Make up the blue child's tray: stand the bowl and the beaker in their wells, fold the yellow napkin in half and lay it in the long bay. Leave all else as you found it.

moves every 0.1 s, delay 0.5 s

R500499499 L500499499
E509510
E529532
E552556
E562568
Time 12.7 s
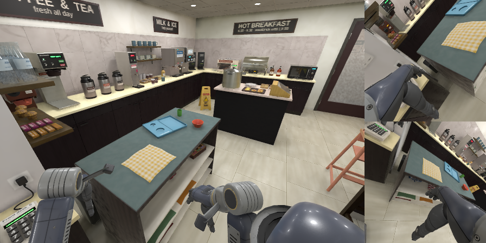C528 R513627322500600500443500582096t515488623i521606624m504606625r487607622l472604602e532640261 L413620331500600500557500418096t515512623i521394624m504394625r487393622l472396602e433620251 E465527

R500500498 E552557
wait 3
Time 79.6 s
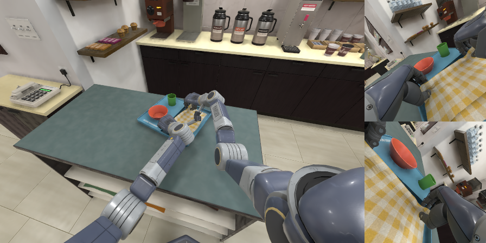C545 R509640421493591540421470554028t516527624i522569627m503571627r487571623l472584609e538604312 L482638379494591540559536428025t516471624i521433626m504430627r487430623l470428611e458609272 E481545

R509461473491498502500 L509464474491499501500
R510464474490498502500 L509467473491498501500
R508471478491498502500 L507475478493498501500
R505480484494499501500 L505482484495499501500
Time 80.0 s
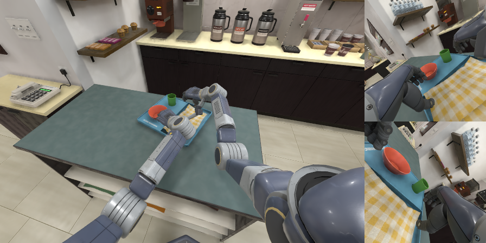C545 R510628419493591540421470554052t515513624i521580626m504580625r488579622l472583609e538604312 L482626378494591540559536428053t515487624i521419626m504419625r487420622l472418609e459608272 E481545

R502489491 L502490491
L500497497499500500500
R499499499499500500500 L499500499
hold
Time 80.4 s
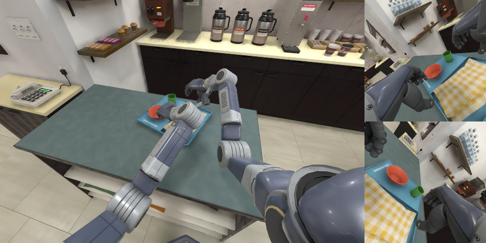C545 R513612409490595528420476555052t515513624i521580626m504581625r488580622l472583609e541602314 L486611367491595529560528425053t515487624i521420626m504419625r487420622l472418609e463604275 E481545

hold
R500507501503500501500t500496500i500504500m500504500r500504500l500504500 L499506503503500501500t500503500i500497500m500497500r500496500l500496500
R501515504507500503500t500490500i500510500m500510500r500510500l501508499 L498513508507500502500t500510500i500490500m500490500r500489500l501493500
R503524508510500504500t500491500l501506499 L498521513511500503500t500509500l501494500
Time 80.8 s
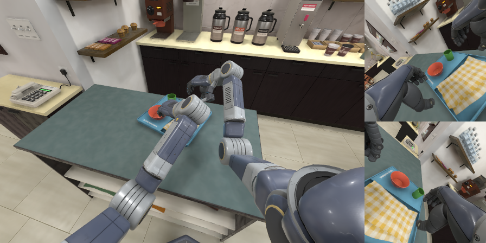C545 R515606404489597523420478556052t515513624i521580626m504581625r488580622l472583609e541601315 L488606363490596525560525424053t515487624i521420626m504419625r487420622l472418609e465602276 E481545

R503530510513500504500r500506500 L497526516514500503500
R502535511514500505500l500501500 L497531517515501504500l500497499
R502536510514500505500 L497532516515501504500
R502535509510500503500l500502500 L497535513510500502500
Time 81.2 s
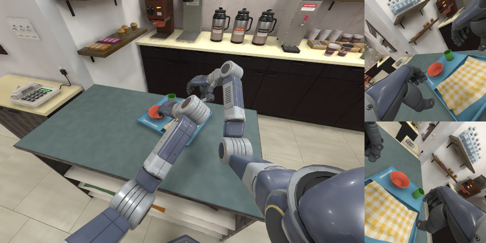C545 R515608405488596524420477556054t515512624i521581626m504582625r488581622l472584610e541601314 L487607364490596526560527425054t515488624i521419626m504419625r487419622l472417609e465603276 E481545

R502533508505500501500 L498536511
R502526506 L499529507501500500500
R501517503 L499521503
R499511500 L499514500
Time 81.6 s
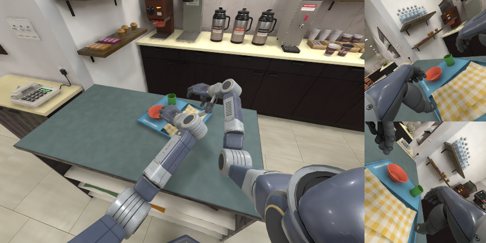C545 R516620410482590540422462550071t515504624i521590626m504590625r488591622l473590609e541609307 L486618371485589544558544431072t515496624i521410626m504410625r487409622l473410609e461608272 E481545

R499508498 L499509498
R499504498l499502499 L499504498
hold
hold
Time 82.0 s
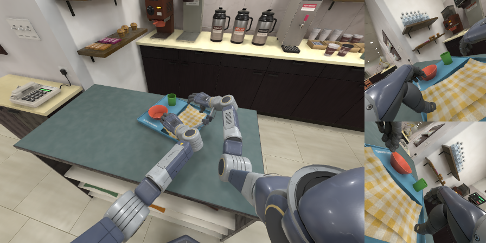C545 R517635415479585549423455546072t515503624i521590626m504590625r488591622l473590609e541612305 L486633377483584552557551435072t515497624i521410626m504410625r487409622l472408608e461609271 E481545

L499500499
Lt499501500
Rt501499500
Lt499502500
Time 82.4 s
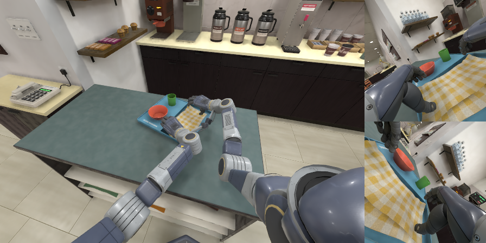C545 R517639415480585549423455546071t515504624i521590626m504590625r488591622l473590609e541612305 L486638378483584552557551436071t515496624i521410626m504410625r487409622l472408608e461609271 E481545

hold
R499500498
R499501499t501498500 Lt499503499
R499502499
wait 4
Rt502497500 Lt498503500
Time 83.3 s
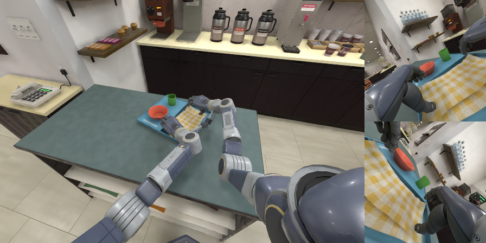C545 R517639415480585549423455546071t515504624i521590626m504590625r488591622l473589609e541612305 L486638378484584552557551435071t515496624i521410626m504410625r487409622l472408608e461609271 E481545

hold
L499501499
L499503499
Rt502496499 Lt499503500
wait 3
R502501499 L505501497
R505500498t502496500 L510501495t499504500
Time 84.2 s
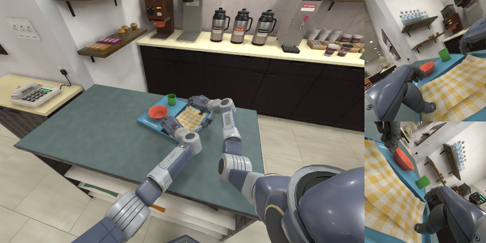C545 R517639416480585549423455546071t515504625i521590626m504590625r488591622l473589609e541612305 L486638378484584552557551436072t515496624i521410626m504410625r487409622l472408608e461609271 E481545

R507500498 L513500494
R507498498 L513498494
R505489498t500495500 L509489496t501506500
R503476499t499496500 L504476498
R501461499t499501500 L501461499t501500500
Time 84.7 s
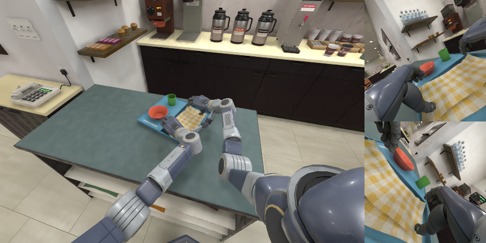C545 R517639416480585549423455546071t515504624i521590626m504590625r488591622l473589609e542612305 L487638378484584551557550435071t514495624i521410626m504410625r487409622l472408608e462609271 E481545

R500453498t499503500 L500453498t501497500
R501450498 L501451497
R502452499 L501453498
R501462499 L501463499t500499500
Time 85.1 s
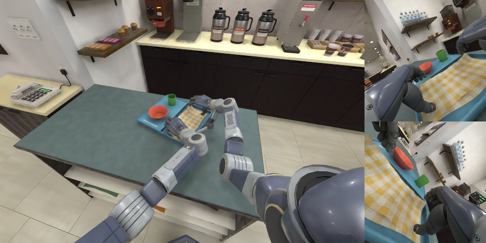C545 R520637415480585548423455546074t517501624i521590626m504590625r488591622l473589609e542612305 L491637376483584551557551435074t514499625i521410626m504410625r487409622l472408608e464608271 E481545

R500474499 L501474499
R499486499 L500486498
hold
hold
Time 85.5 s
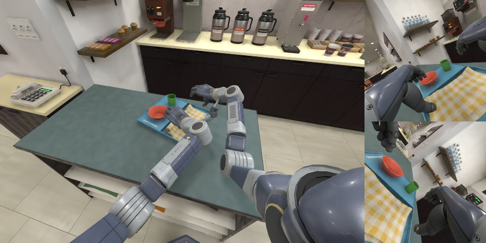C545 R521619415480585549423455546073t516502624i521590626m504590625r488591622l473589609e543609308 L492618375484584552557551435073t515498625i521410626m504410625r487409622l472408608e464606273 E481545

hold
R500500498
Lt500497500i500502500m500504500r500504500l500507501
L498502499t500496500m500505500r500505500l500508501
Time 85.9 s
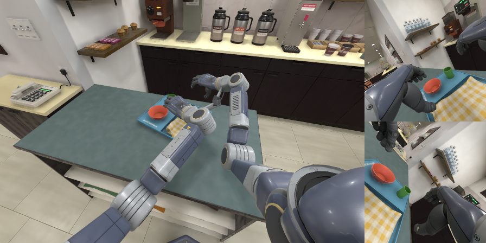C545 R521607415480585549423455546072t516503624i521590626m504590625r488591622l473589609e544605311 L493606375484584552557551435072t515497625i521410626m504410625r487409622l472408608e466602275 E481545

L497504500499501499500i500503500m500505500r500505500l500507501
L497506500498501498500t500496500i500503500m500505500r500505500l500505500
L496507500498501498500m500505500r500505500l500505500
L496510500498501498500t500496500i500503500m500505500r500505500l500504500
L495511501497501498500t500496500m500505500r500505500l500504500
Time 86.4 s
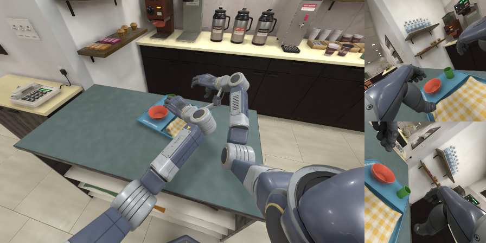C545 R521607415480585549423455546072t516503624i521590626m504590625r488591622l473589609e544605311 L493606375483584552557551435071t515496625i521410626m504410625r487410622l473410609e466602275 E481545

L494512501496501498500t500496500i500503500m500505500r500505500l500505500
L494514501496501497500t500496500i500503500m500505500r500505500
L494515501496501497500t500496500i500504500m500505500r500505500l500504500
L494516501496501497500t500496500i500504500m500505500r500505500l500505500
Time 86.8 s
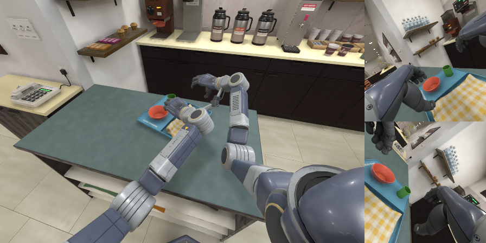C545 R521607415480585549423455546072t516503624i521590626m504590625r488591622l473589609e544605311 L492609376486586550557548434061t515492625i521414626m504417625r487417622l473419609e465603275 E481545

L495516501497501498500t500495500i500505500m500505500r500505500l500505500
L495516500498500498500t500495500i500506500m500505500r500505500l500505500
L496514500t500495500i500506500m500505500r500505500l500505500
L497513500t500495500i500507500m500505500r500506500l500505500
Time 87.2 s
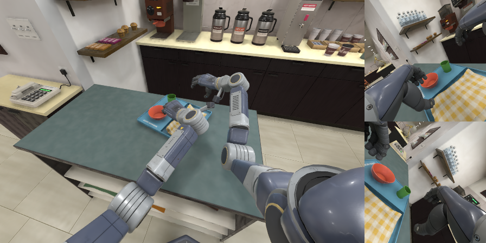C545 R521607415480585549423455546072t516503624i521590626m504590625r488591622l473589609e544605311 L490615376490589545558542430052t515487625i521417626m504424625r487423622l472425609e463604275 E481545

L498512499t500495500i500507500m500505500r500506500l500505500
L499511499t500494500i500507500m500505500r500506500l500505500
L499510499t500494500i500507500m500505500r500506500l500505500
L499508498t500494500i500507500m500505500r500506500l500506500
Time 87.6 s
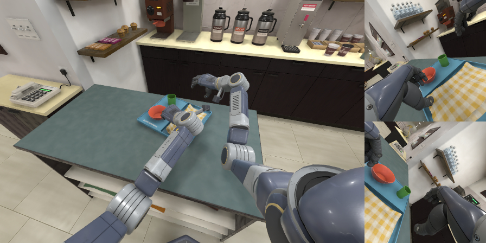C545 R521607415480585549423455546072t516503624i521590626m504590625r488591622l473589609e544605311 L488622377493591541558537428040t515481625i521423626m504430625r487429622l472431609e462605274 E481545

L499505498t500494500i500507500m500505500r500506500l500506500
L499503499t500494500i500507500m500505500r500506500l500506500
Lt500494500i500507500m500505500r500506500
L499500499t500494500i500508500m500505500r500505500l501503500
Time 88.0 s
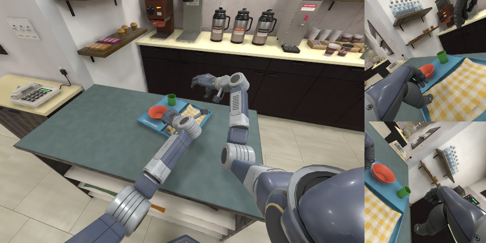C545 R521607415480585549423455546072t516503624i521590626m504590625r488591622l473589609e544605311 L487628378493591541559536428026t515475625i521432626m504436625r487437622l472437609e462607273 E481545

Lt500494500i500507499m500505500
Lt500494500
L499500498t500496499i500503499m500501499
L498505499t501488495i500507497m500503498
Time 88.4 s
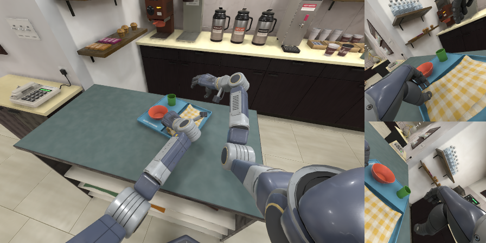C545 R521607415480585549423455546072t516503624i521590626m504590625r488591622l473589609e544605311 L487631378493591541559536428011t515468625i521441626m504443625r487444622l472444609e461607272 E481545

L497510501t503475488i499514494m501507497
L495513501t504471485i498517492m501508496
L495513502t503481492i498514495m501504498r500504500l500502500
L494512502t504472484i496521490m500507496l500504500
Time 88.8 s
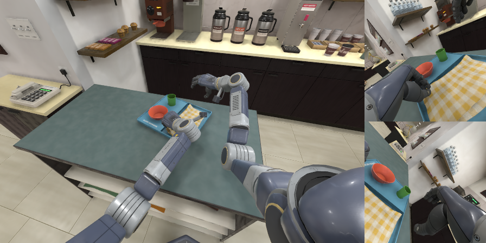C545 R521607415480585549423455546072t516503624i521590626m504590625r488591622l473589609e544605311 L487632378493591541559536428000t515461625i521449626m504449626r487449622l473447609e461607272 E481545

L494509502t506465478i495525487m501509495
L494507501
L495505501t507467479
L497503500
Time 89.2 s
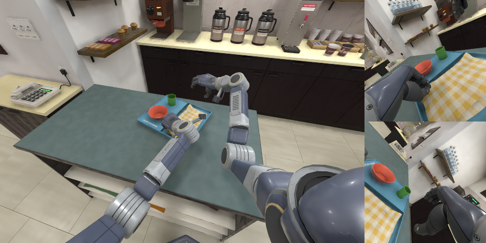C545 R521607415480585549423455546072t516503624i521590626m504590625r488591622l473589609e544605311 L486636378493591541559536428000t515455622i522449625m504451624r487449622l473447609e461608272 E481545

hold
hold
hold
hold
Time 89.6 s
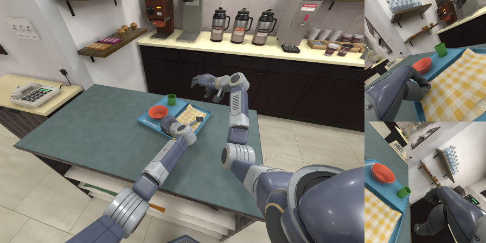C545 R521607415480585549423455546072t516503624i521590626m504590625r488591622l473589609e544605311 L484640380493591541559536428000t516453622i522450626m508451624r487453622l473451609e460608272 E481545

L499493499t504472483i496521490m497507496r500497500l499497500
L499486499t501494496i498503498m497493500r500488501l497487502
L499479498t500523503i500479502m498476502r499474501l498475501
L500474498t501533504i500475500m499472503r500474501l500474500
L502470497t501531503i500476500m499481501r501484499
L505469495i499486498m500489499r501490498l501490499
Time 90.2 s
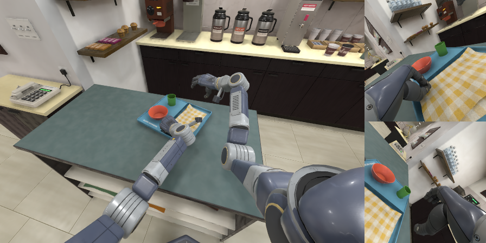C545 R521607415480585549423455546072t516503624i521590626m504590625r488591622l473589609e544605311 L483641380493591541559536428000t516453622i523450626m508451624r487453622l473451609e460608272 E481545

L508469493r500494499l502494499e502493506
L510469492m500497499
L510470492r500498500
L511471491
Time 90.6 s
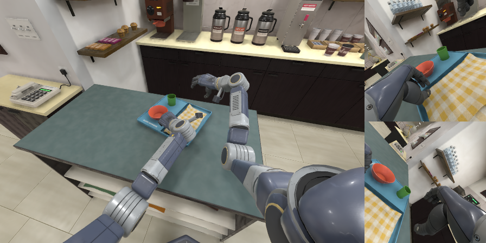C545 R521607415480585549423455546072t516503624i521590626m504590625r488591622l473589609e544605311 L483633380493591541559536428023t515470624i522433627m504430627r486430623l470428611e460607273 E481545

L510474492
L509477493
L506483494
L504488496
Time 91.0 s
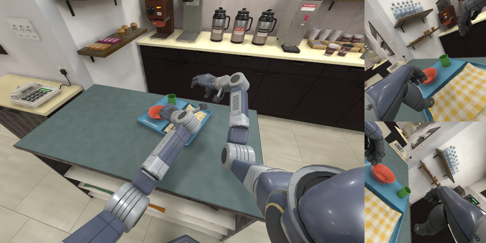C545 R521607415480585549423455546072t516503624i521590626m504590625r488591622l473589609e544605311 L486620378493591541559536428052t515486625i521420625m504420625r487420622l473418610e461605275 E481545

L502493497
hold
hold
hold
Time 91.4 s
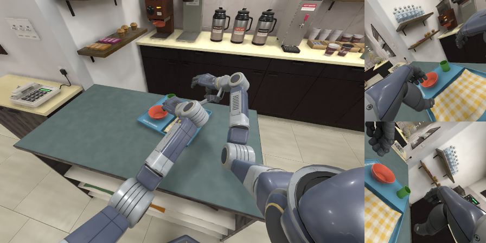C545 R521607415480585549423455546072t516503624i521590626m504590625r488591622l473589609e544605311 L491608375493591541559537428052t515487625i521419625m504420625r487419622l473417609e464601277 E481545

hold
hold
hold
hold
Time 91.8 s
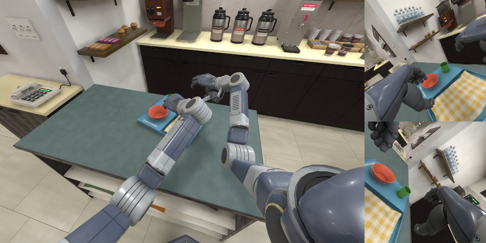C545 R521607415480585549423455546072t516503624i521590626m504590625r488591622l473589609e544605311 L492605374493591541559536428052t515487625i521419625m504420625r487419622l473417609e465600277 E481545

hold
hold
hold
hold
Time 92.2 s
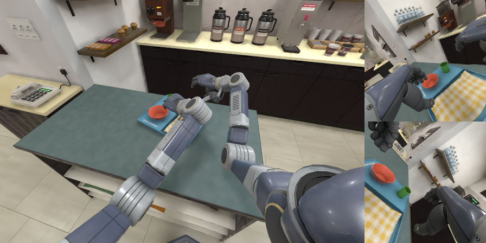C545 R521607415480585549423455546072t516503624i521590626m504590625r488591622l473589609e544605311 L492605374493591541559536428052t515487625i521419625m504420625r487419622l473417609e465600277 E481545

hold
hold
hold
hold
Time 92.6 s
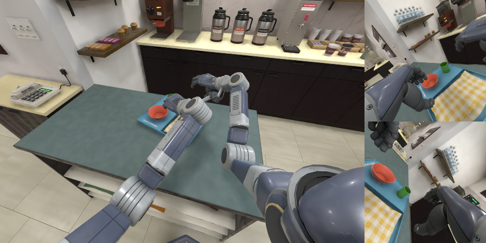C545 R521607415480585549423455546072t516503624i521590626m504590625r488591622l473589609e544605311 L492605374493591541559536428052t515487625i521419625m504420625r487419622l473417609e465600277 E481545

done
